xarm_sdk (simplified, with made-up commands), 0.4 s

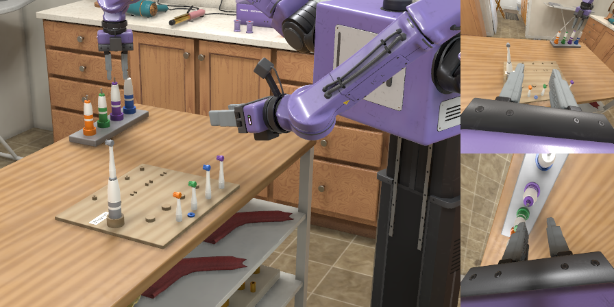R 299 -766 166, 0 -1 -100, -88 48 -1, 32. L 479 -38 282, 15 -96 -25, -99 -15 -1, 42. Base. Camera 1300 1019 742, -57 -73 -37, -79 62 0
right.set_servo_cartesian([299.0, -765.6, 166.2, -179.6, -0.2, -118.5])
right.set_gripper_position(291)
left.set_servo_cartesian([479.1, -37.7, 282.1, -177.7, -75.6, -83.6])
left.set_gripper_position(383)
base.move(0.0, 0.0, 0.0)

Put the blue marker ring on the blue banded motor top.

right.set_servo_cartesian([330.5, -654.2, 161.3, -180.1, 0.1, -94.4])
left.set_servo_cartesian([479.4, -37.7, 282.0, -177.7, -75.5, -83.7])
base.move(0.0, 0.1, 0.0)
